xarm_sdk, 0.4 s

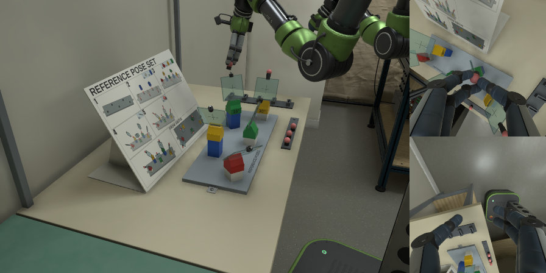R 397 -413 181, -4 10 -99, -99 -10 3, 54, tips 0 -36 145, 12 35 146, -12 35 146. L 526 65 235, 3 35 -94, 59 -76 -26, 0, tips 0 8 142, 12 -16 147, -12 1 142. Base. Camera -48 1041 550, 51 -72 -47, -82 -57 0
right.set_servo_cartesian([396.7, -412.9, 181.2, 178.1, 5.7, -84.3])
right.set_gripper_position(363)
right.move_thumb(0.0, -36.2, 145.0)
right.move_index(11.5, 34.8, 146.4)
right.move_middle(-11.5, 34.8, 146.4)
left.set_servo_cartesian([526.2, 65.1, 235.0, -164.4, -13.1, 34.2])
left.set_gripper_position(0)
left.move_thumb(0.0, 7.7, 142.3)
left.move_index(11.5, -16.0, 146.7)
left.move_middle(-11.5, 1.0, 141.9)
base.move(0.0, 0.0, 0.0)

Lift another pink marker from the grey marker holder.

right.set_servo_cartesian([396.6, -413.0, 181.0, 178.1, 5.6, -84.3])
right.set_gripper_position(368)
right.move_thumb(0.0, -36.5, 145.1)
right.move_index(11.5, 35.5, 146.4)
right.move_middle(-11.5, 35.4, 146.5)
left.set_servo_cartesian([526.2, 65.0, 235.4, -164.4, -13.1, 34.2])
left.move_thumb(0.0, 1.5, 140.1)
left.move_index(11.5, -0.9, 141.1)
left.move_middle(-11.5, 0.6, 142.9)
base.move(0.1, -0.1, 0.0)
